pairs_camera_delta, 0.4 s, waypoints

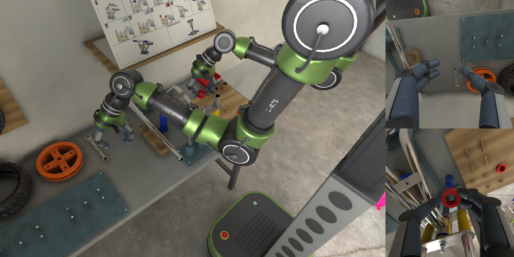R 33 -145 1109, -5 63 78, 96 -20 22, 28, tips 0 -22 145, 12 22 146, -12 24 146. L -248 46 902, -4 64 77, -87 35 -34, 38, tips 0 28 145, 12 -27 147, -12 -27 147. Base. Camera 960, 4 -64 -77

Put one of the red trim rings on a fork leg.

R: position x=-32 y=+43 z=-164 rotation rx=-0.5 ry=-5.3 rz=-6.4 grip=-14 thumb thumb_x=+0 thumb_y=+8 thumb_z=-2 index index_x=+0 index_y=-6 index_z=-1 middle middle_x=+0 middle_y=-7 middle_z=-2 | L: position x=+0 y=+0 z=+0 grip=+1 thumb thumb_x=+0 thumb_y=+0 thumb_z=+0 index index_x=+0 index_y=+0 index_z=+0 middle middle_x=+0 middle_y=+0 middle_z=+0 | base forward=+0 left=+0 turn_left=+0.0
